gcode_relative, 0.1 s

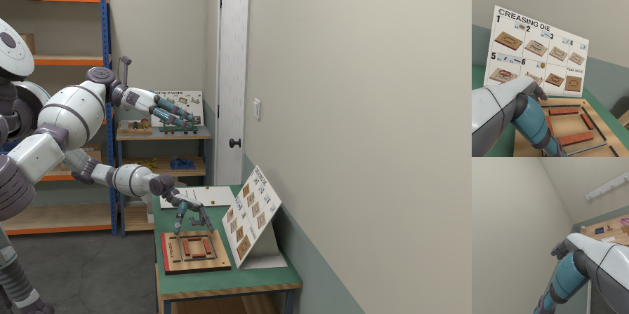R 701 -213 1435, 83 35 -43, 39 -92 2, 119, tips 21 -14 152, 30 130 154, 6 130 155. L 700 176 881, 18 -72 -67, -97 -24 -1, 84, tips 21 13 152, 21 -128 153, 9 -54 93. Base. Camera 887 -1532 1729, -2 95 -30, 100 3 3

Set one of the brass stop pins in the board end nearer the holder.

T2 G91 G1 X0.6 Y2.7 Z0.0 A0.0 B0.0 C0.0 S82.0
T2 M100 (thumb) -0.1 -4.5 1.0
T2 M100 (index) 0.0 2.1 0.6
